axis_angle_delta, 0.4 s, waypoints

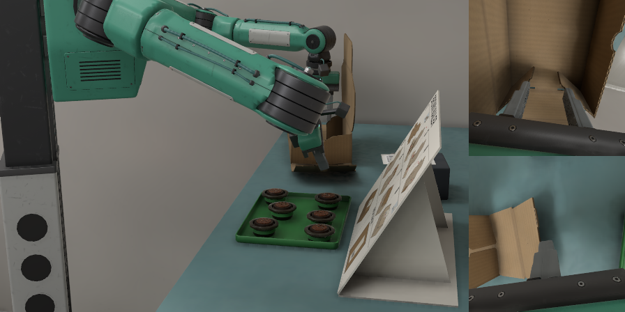R 540 -78 937, 41 28 -87, -20 -90 -38, 0. L 629 273 963, -1 0 -100, -95 32 1, 50. Base. Camera 37 -1740 1475, 17 94 -29, 98 -18 -2

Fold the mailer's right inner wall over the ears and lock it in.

right position: 0.1 0.2 0.2; rotation: 0.84 0.54 -0.09 0.1
left position: -0.2 0.2 -1.6; rotation: 0.57 0.80 0.18 0.7; gripper: 5.1
base: 0.0 0.0 0.0
